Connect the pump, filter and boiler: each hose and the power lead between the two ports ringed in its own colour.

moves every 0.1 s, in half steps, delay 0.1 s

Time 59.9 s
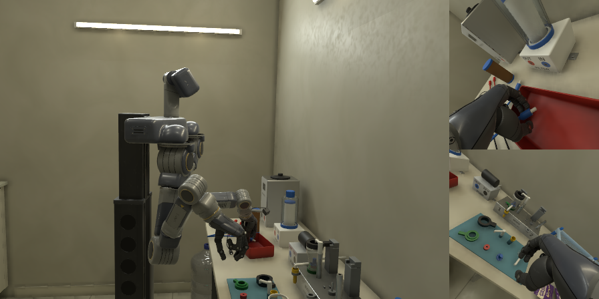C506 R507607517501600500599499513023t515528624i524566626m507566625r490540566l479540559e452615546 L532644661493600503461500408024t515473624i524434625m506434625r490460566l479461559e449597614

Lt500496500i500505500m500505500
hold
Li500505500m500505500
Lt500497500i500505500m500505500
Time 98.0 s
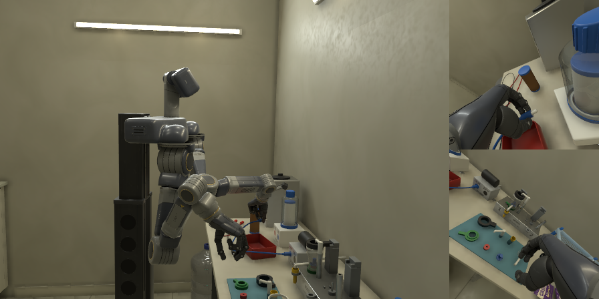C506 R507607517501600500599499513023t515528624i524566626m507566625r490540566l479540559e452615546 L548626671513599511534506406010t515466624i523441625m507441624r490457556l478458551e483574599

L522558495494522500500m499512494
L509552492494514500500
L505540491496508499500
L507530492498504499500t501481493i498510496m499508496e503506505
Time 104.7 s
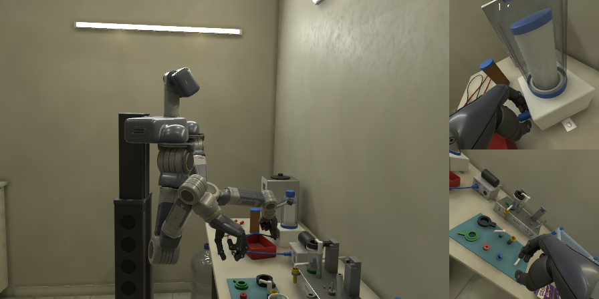C506 R507607517501600500599499513023t515528624i524566626m507566625r490540566l479540559e452615546 L561643669521598503514500401023t513472624i524435625m508434625r490458557l478460552e485582604

L491500498496476520500i500498501r500501504
L489500501496476520500t501499500i500501500r500499505
L492500501498484511500r500501505l500499503
L496500502i500501500
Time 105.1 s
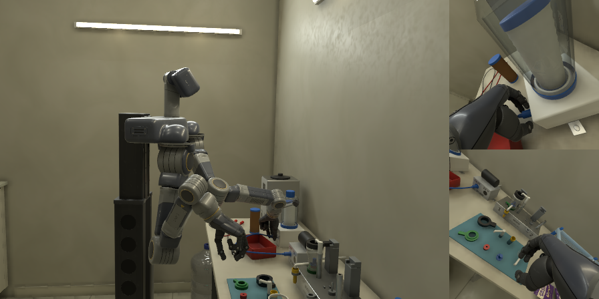C506 R507607517501600500599499513023t515528624i524566626m507566625r490540566l479540559e452615547 L559644669508600503529500404023t515472624i524434625m507434625r490459563l479460556e493578606

Lr500501503l500500502
Ll500500501
Lt500497500i500504500m500504500l501501502
L497498503t500496500i500505500m500505500
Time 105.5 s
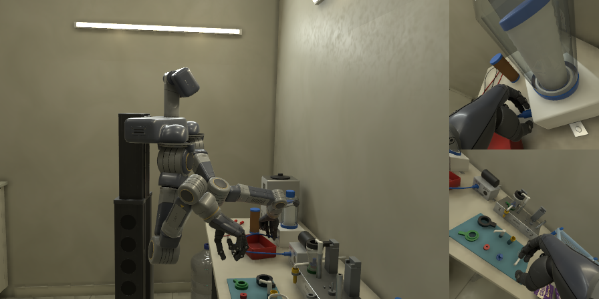C506 R507607517501600500599499513023t515528624i524566626m507566625r490540566l479540559e452615547 L559644669508600503530500404023t515472624i524434626m507434625r490460566l478460558e493578606

L496496505499502502500i500505500m500505500
Lt500497500i500505500m500505500
L497498503t500497500i500506500m500505500
Lt500497500i500506500m500505500
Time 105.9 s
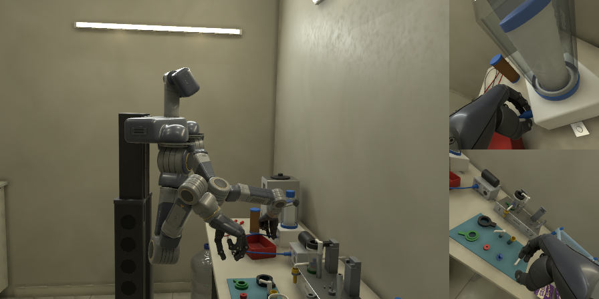C506 R507607517501600500599499513023t515528624i524566626m507566625r490540566l479540559e452615547 L559643669508600502529500404013t515468624i524440626m507440625r490460566l479461560e493578606

Lt500501501i500501500m500506500
Lt502482494i498509496m499508496r500500498l500500499
L503500500t505463482i496518491m498516490r500500497l500500497
L507500498t508450469i494527486m498524484
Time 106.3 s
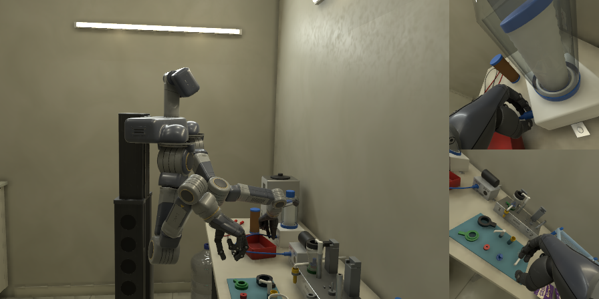C506 R507607517501600500599499513023t515528624i524566626m507566625r490540566l479540559e452615547 L559643669508600502529500404008t514466624i523443625m505444625r490460565l479461559e494578606

L511498499t508452470r500500497l501500497
L514496499r500500497l501499497
L518496497t509455472
L523498498i493528486r500500497l500500498
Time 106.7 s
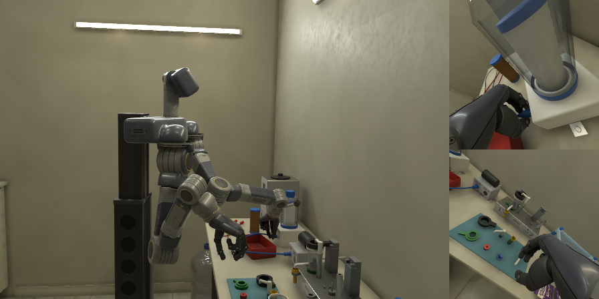C506 R506607517501600500599499513023t515528624i524566626m507566625r490540566l479540559e452615547 L560643669507600502530500405004t512462623i525442626m505445625r490460562l479460555e495578606

L527498497t510456472m499524485r500500497l500500498
L526496494
L528490495
L526490494500504494500i492530486r500499498l500499498e510488498
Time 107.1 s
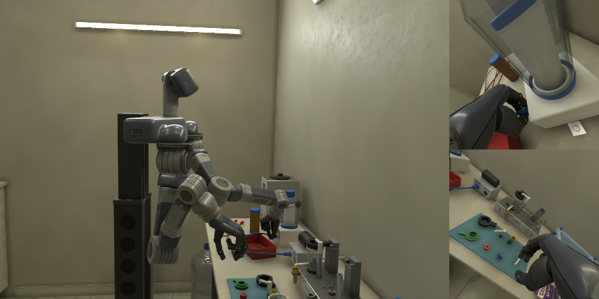C506 R506607517501600500599499514023t515528624i524566626m507566625r490540566l479540559e452615546 L560644668505600502531500405000t510457621i525441626m505446624r491460559l479460553e496578607

L528490492
L528490492
Li491532485m499524485r499499499l500499499
hold
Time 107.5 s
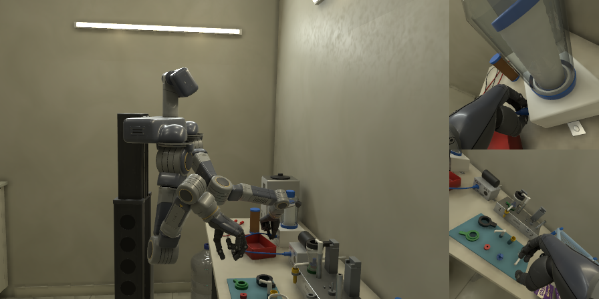C506 R506606517501600500599499514023t515528624i524566626m507566625r490540566l479540559e452615546 L560644668506600502532500405000t511457621i526440627m505446625r491459557l479459551e497577607

hold
L528490492t511460473i491533483m499525484r500498499
L530490489
L529490488
L530490486
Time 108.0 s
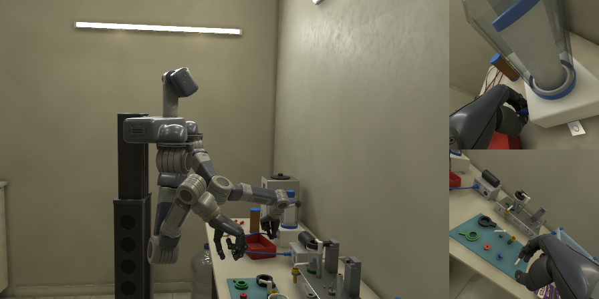C506 R506606517501600500599499513023t515528624i524566626m507566625r490540566l479540559e452615546 L560644668506600502532500405000t510456621i525440627m505446625r490457556l478458551e497577607

hold
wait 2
L530492486
L530494484
L530494484
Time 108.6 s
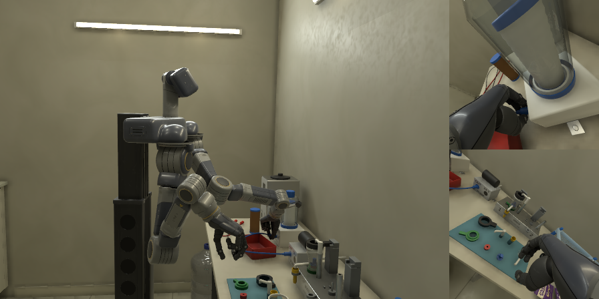C506 R506606517501600500599499513023t515528624i524566626m507566625r490540566l479540559e452615546 L560644667506600502532500405000t511455621i525439628m505446625r490457556l478458551e497577607

L530496481
hold
hold
hold
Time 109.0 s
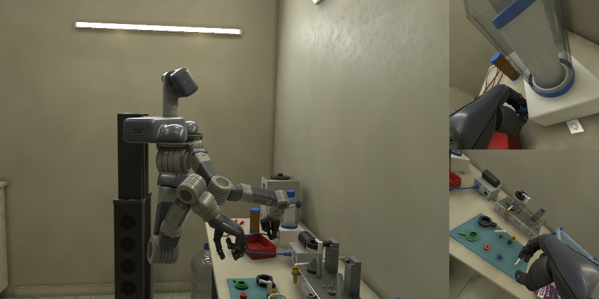C506 R506606517501600500599499513023t515528624i524566626m507566625r490540566l479540559e452615546 L560644667506600503532500405000t511454621i525438628m505446625r490457556l478458551e496577607

L530494484
L531494482
L531494482
L531494482
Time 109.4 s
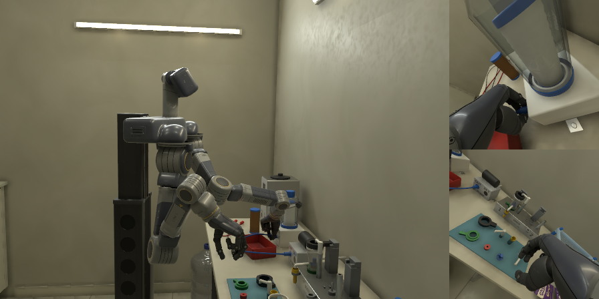C506 R506606517501600500599499513023t515528624i524566626m507566625r490540566l479540559e452615546 L560644666506600503533500405000t512454621i525437628m505447625r490457556l478458551e496577607

L531494482
hold
hold
hold
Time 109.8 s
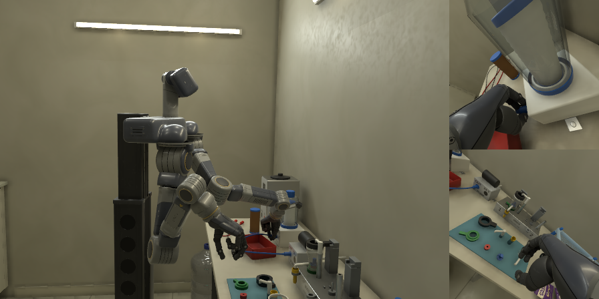C506 R506606517501600500599499513023t515528624i524566626m507566625r490540566l479540559e452615546 L561645666506600502533500406000t512453620i525437628m505448625r490457556l478458551e496577607

hold
L533492486
L535492487
L536490489
